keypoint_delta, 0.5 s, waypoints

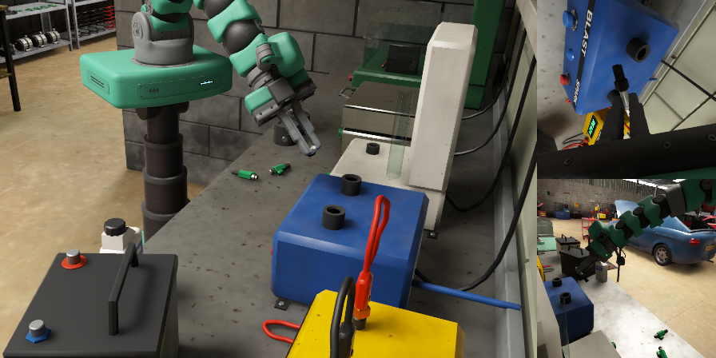R 83 338 833, 55 70 -45, 84 -46 30, 9. Camera 1342, 2 44 90, 100 -4 0

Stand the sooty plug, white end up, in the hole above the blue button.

R536505515518479489504487488
